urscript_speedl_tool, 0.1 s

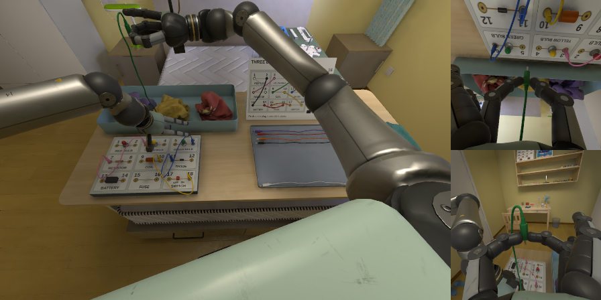R -244 191 500, -97 -1 -25, -25 0 97, 5, tips 0 -13 129, 23 82 143, 0 9 130, -23 83 143. L -248 507 460, -1 86 51, -100 0 -1, 8, tips 0 15 145, 23 -103 129, 0 -11 147, -23 -98 133. Base. Head -19 54. Camera 685, 0 81 58, 100 0 0

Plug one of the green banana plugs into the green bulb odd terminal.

speedl(in_tool([0.000, 0.000, 0.000, 0.00, 0.00, 0.00]), a=5) # right
rq_move(255) # right
set_thumb([0.000, 0.000, 0.000]) # right
set_index([0.000, 0.000, 0.000]) # right
set_middle([0.000, 0.000, 0.000]) # right
set_ring([0.000, 0.000, 0.000]) # right
speedl(in_tool([0.000, 0.000, 0.000, 0.00, 0.00, 0.00]), a=5) # left
rq_move(255) # left
set_thumb([0.000, -0.085, -0.028]) # left
set_index([0.000, 0.023, 0.023]) # left
set_middle([0.000, 0.136, -0.056]) # left
set_ring([0.000, 0.013, 0.012]) # left
set_base([0.000, 0.000, 0.00])
set_head([0.00, 0.00])
